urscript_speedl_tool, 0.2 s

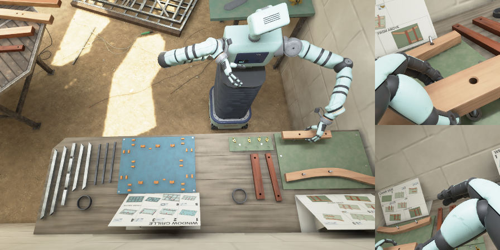R 223 865 583, 91 35 -22, -24 1 -97, 81, tips 13 -10 103, 18 89 104, 3 90 105. L 640 1189 376, -53 85 -2, -3 1 100, 39, tips 12 -10 105, 20 -62 105, 6 -62 105. Base. Camera 2136, -5 93 36, 100 5 0

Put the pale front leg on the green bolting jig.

speedl(in_tool([0.000, 0.000, 0.000, 0.00, 0.00, 0.00]), a=5) # right
rq_move(0) # right
set_thumb([0.000, 0.000, 0.000]) # right
set_index([0.000, 0.000, 0.000]) # right
set_middle([0.000, 0.000, 0.000]) # right
speedl(in_tool([-0.014, -0.001, 0.017, -0.01, -0.03, -0.01]), a=5) # left
rq_move(178) # left
set_thumb([0.000, 0.000, 0.000]) # left
set_index([0.000, 0.000, 0.000]) # left
set_middle([0.000, 0.000, 0.000]) # left
set_base([0.000, 0.000, 0.00])
